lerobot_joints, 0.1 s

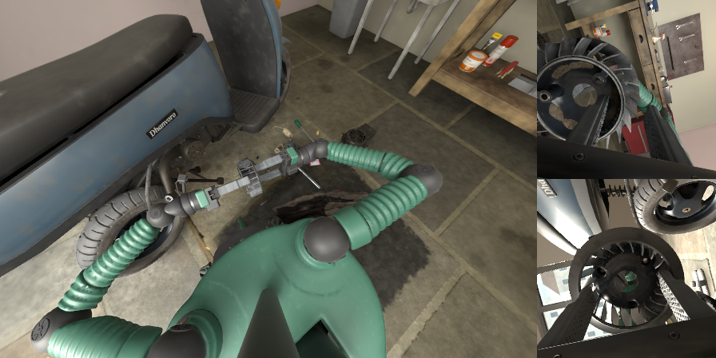R joints 102 83 70 123 6 62 -23, 355 -185 501, 17 99 -1, 0 -1 -100, 78. L joints 54 102 87 129 -21 26 -19, 339 -124 546, -17 -98 1, -49 9 87, 45. Torso joints 89. Camera 84 -38 1057, 38 -26 -89, -58 -82 0
{"right_j1.pos": 102.3, "right_j2.pos": 82.6, "right_j3.pos": 70.2, "right_j4.pos": 122.7, "right_j5.pos": 6.2, "right_j6.pos": 62.2, "right_j7.pos": -23.2, "right_grip.pos": 71, "left_j1.pos": 53.9, "left_j2.pos": 101.8, "left_j3.pos": 87.2, "left_j4.pos": 128.7, "left_j5.pos": -20.8, "left_j6.pos": 25.8, "left_j7.pos": -19.0, "left_grip.pos": 41, "t1.pos": 89.3}

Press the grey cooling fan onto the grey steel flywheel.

{"right_j1.pos": 103.2, "right_j2.pos": 84.3, "right_j3.pos": 71.9, "right_j4.pos": 122.7, "right_j5.pos": 4.4, "right_j6.pos": 62.3, "right_j7.pos": -20.6, "right_grip.pos": 73, "left_j1.pos": 55.0, "left_j2.pos": 101.5, "left_j3.pos": 87.8, "left_j4.pos": 129.0, "left_j5.pos": -20.4, "left_j6.pos": 26.6, "left_j7.pos": -18.7, "left_grip.pos": 41, "t1.pos": 85.7}
